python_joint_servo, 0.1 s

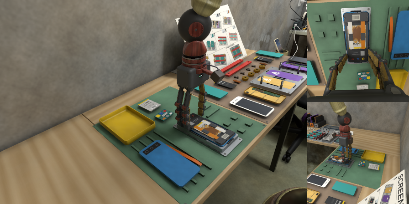R joints -15 36 35 84 0 24 44, 583 153 42, 1 0 -100, 47 89 0, 72. Torso joints 339. Camera 479 691 437, 34 -78 -52, -93 -35 -9
arm.servo_j([-0.270, 0.628, 0.614, 1.471, -0.006, 0.418, 0.760])
arm.gripper.move(0.072)
torso.move(0.339)

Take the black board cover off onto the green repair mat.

arm.gripper.move(0.059)
